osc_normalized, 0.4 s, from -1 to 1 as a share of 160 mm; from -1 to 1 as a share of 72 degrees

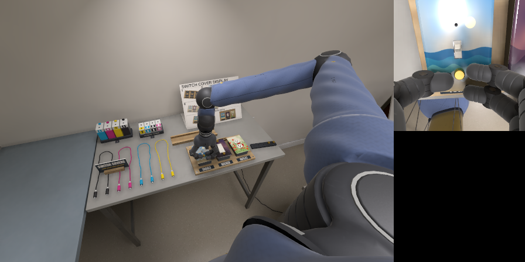R 576 -377 922, 0 1 -100, -38 -93 -1, 13, tips 0 -19 158, 15 18 160, -15 16 159. Base. Head -32 43. Camera 126 -52 1638, 62 -38 -69, -53 -85 0

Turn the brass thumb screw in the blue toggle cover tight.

[0.005, -0.030, -0.005, 0.001, -0.003, 0.558, 0.83, 0.000, 0.000, 0.000, 0.000, 0.000, 0.000, 0.000, 0.000, 0.000, 0.000, 0.000, 0.000, 0.000, 0.000]
